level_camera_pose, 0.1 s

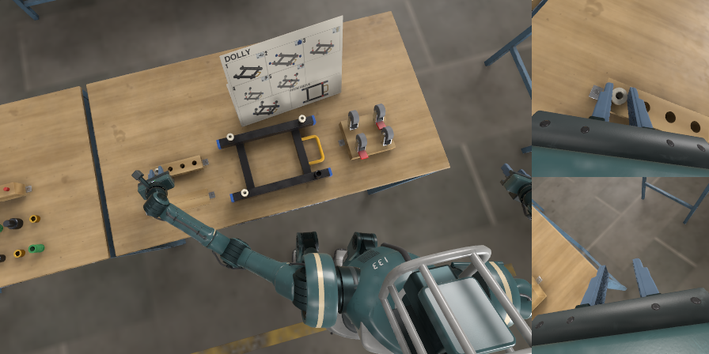R 768 930 184, 26 73 63, 93 0 -38, 38. L -402 1089 214, -29 71 64, 91 -1 42, 23. Base. Camera 1990, 0 98 17, 100 0 0
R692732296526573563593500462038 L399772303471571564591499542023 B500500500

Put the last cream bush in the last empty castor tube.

L401766304472571565591499541000
